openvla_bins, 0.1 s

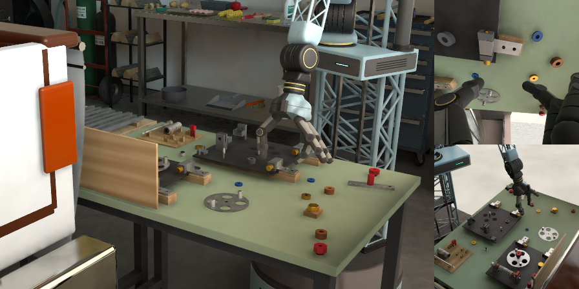R 184 32 1768, -16 99 2, 89 16 -42, 79, tips 0 -60 176, 30 124 157, 0 43 174, -30 124 157. Base. Camera 674, 2 -95 -32

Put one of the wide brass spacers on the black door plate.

130 129 126 130 127 127 104 128 130 128 128 128 128 128 125 126 128 128 128 128 128 128
